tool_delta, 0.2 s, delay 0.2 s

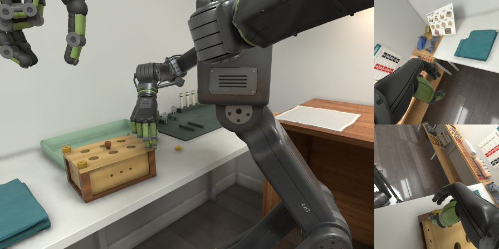R -115 309 776, 1 100 0, -3 0 -100, 30, tips 16 24 124, 24 69 125, 6 70 125, -10 41 66, -22 39 60. L -163 16 331, -1 100 0, 99 1 12, 34, tips 15 -22 124, 23 -71 125, 7 -71 125, -10 -41 66, -21 -39 60. Base. Camera 1192, -1 31 95, 100 3 0

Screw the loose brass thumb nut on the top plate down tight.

R499500494500500500498t493503499i500500500m500500500r500500499l500500500 L500500500500500500500t500500500i500500500r500500500l500500500 B500500500
